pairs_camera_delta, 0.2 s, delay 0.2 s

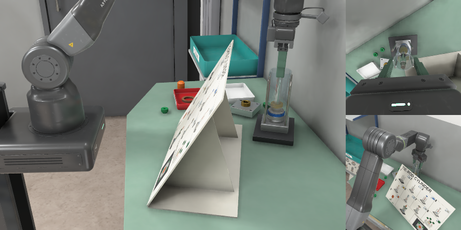R 294 -126 1017, 2 90 44, -29 43 -86, 57. Base. Camera 531, -2 -90 -44

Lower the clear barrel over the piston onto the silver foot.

position x=+1 y=+33 z=+16 rotation rx=+0.0 ry=+0.1 rz=-0.1 grip=-10 | base forward=+0 left=+0 turn_left=+0.0
